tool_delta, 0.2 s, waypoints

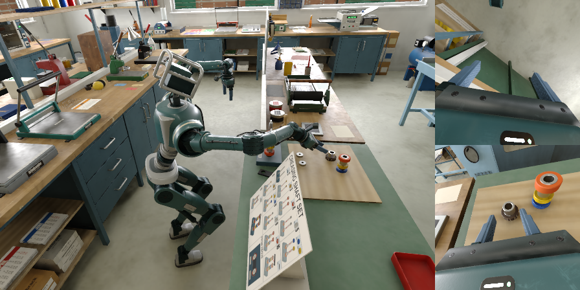R 508 729 1079, 84 54 0, 0 0 -100, 52. L 44 646 1623, 0 100 0, -31 0 95, 110. Base. Camera 807, -2 54 84, 100 4 0

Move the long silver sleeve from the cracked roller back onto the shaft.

R500501513499500501500 B500500500
